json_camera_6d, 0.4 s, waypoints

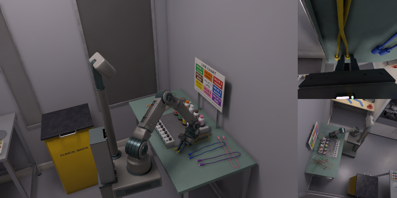R 224 380 1782, -51 86 2, 61 37 -70, 17. Base. Camera 1295, -9 -85 -53
{"arm": {"position": [0.224, 0.380, 1.782], "rotation": [0.608, 0.342, 0.717, 0.612, 0.373, -0.697], "gripper": 0.017}, "base": [0.000, 0.000, 0.000]}

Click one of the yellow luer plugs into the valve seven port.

{"arm": {"position": [0.225, 0.383, 1.781], "rotation": [0.614, 0.333, 0.715, 0.612, 0.370, -0.698], "gripper": 0.000}, "base": [0.000, 0.000, 0.000]}
